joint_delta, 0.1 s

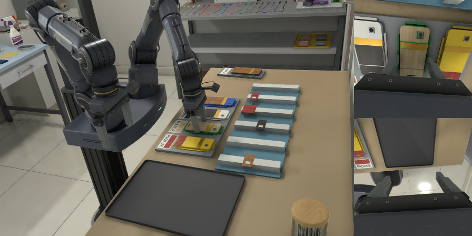R joints 8 2 -23 90 -17 78 -29, 340 -467 227, 0 0 -100, 1 -100 0, 110. L joints -42 53 -2 91 -24 48 58, 429 -93 33, 10 0 -99, 1 -100 0, 67. Torso joints 482. Base. Camera 866 -1118 712, -40 77 -50, 91 38 -14

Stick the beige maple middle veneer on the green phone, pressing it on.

L526507522467526549467509 B500500500
